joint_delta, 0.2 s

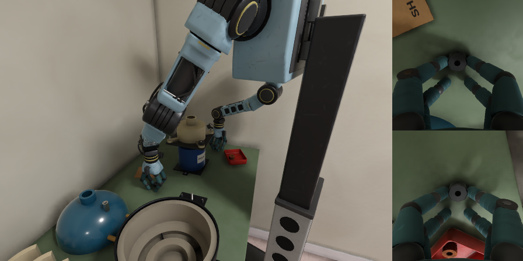R joints 4 7 -2 61 8 -65 99, 386 -284 17, 0 0 -100, -19 -98 0, 23, tips 19 -19 131, 19 20 132, -19 17 131, -19 -18 131. L joints 28 16 -61 47 40 -55 48, 426 183 16, 0 0 -100, -95 -30 0, 24, tips 19 19 131, 19 -20 131, -19 -18 131, -19 18 131. Torso joints 930. Base. Camera -152 631 594, 56 -73 -40, -80 -61 -1

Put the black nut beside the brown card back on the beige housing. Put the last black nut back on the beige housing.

R501500500497500502500483t500516492i500475487m500476488r500524488 L500500500499500500500481t500477489i500535480m500532482r500469482 B500500500
